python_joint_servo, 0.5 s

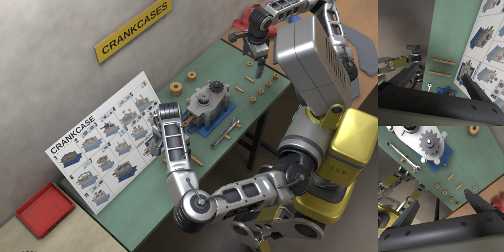R joints 112 57 -90 124 110 -99 20, 341 -206 214, 1 0 -100, 74 -68 0, 110. L joints 122 56 -112 110 108 -89 129, 407 247 192, 0 0 -100, 98 -19 0, 110. Torso joints 373. Base. Camera 40 769 1282, 28 -48 -83, -87 -50 0
right.servo_j([1.947, 0.998, -1.564, 2.156, 1.917, -1.721, 0.356])
right.gripper.move(0.110)
left.servo_j([2.134, 0.971, -1.951, 1.915, 1.893, -1.556, 2.259])
left.gripper.move(0.110)
torso.move(0.373)
base.move(0.000, 0.000, 0.000)

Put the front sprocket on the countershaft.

right.servo_j([1.985, 1.127, -1.540, 2.236, 1.964, -1.773, 0.440])
